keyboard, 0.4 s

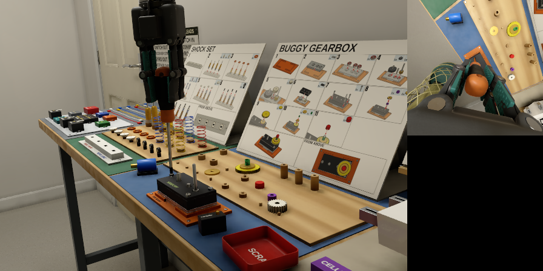R -76 93 743, 0 100 0, 95 0 -30, 30. Camera 291, -1 24 97, 100 6 0

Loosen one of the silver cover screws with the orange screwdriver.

> d1 r9 q5 x9
